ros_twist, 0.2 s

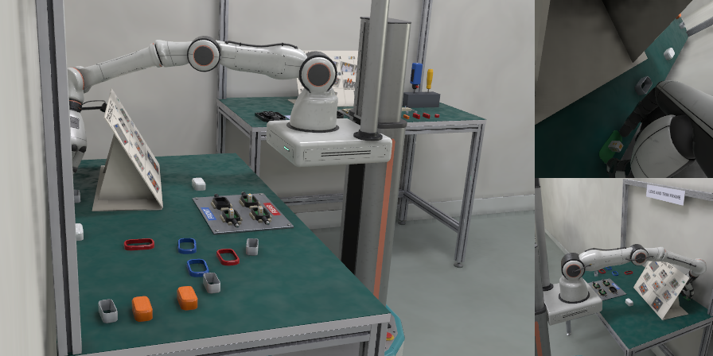R 838 -100 828, 34 -12 -93, -13 98 -17, 24, tips 21 35 176, 21 98 179, 9 62 105, -14 57 94, -30 55 84. Base. Camera 858 1889 1459, -31 -90 -31, -95 31 4

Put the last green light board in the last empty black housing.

twist: {linear: {x: -0.001, y: 0.003, z: 0.000}, angular: {x: 0.00, y: 0.02, z: 0.00}}
gripper: {position: 0.024}
thumb: {thumb_x: 0.000, thumb_y: 0.000, thumb_z: 0.000}
index: {index_x: 0.000, index_y: 0.000, index_z: 0.000}
middle: {middle_x: 0.000, middle_y: 0.000, middle_z: 0.000}
ring: {ring_x: 0.000, ring_y: 0.000, ring_z: 0.000}
little: {little_x: 0.000, little_y: 0.000, little_z: 0.000}
cmd_vel: {linear: {x: 0.000, y: 0.000}, angular: {z: 0.00}}
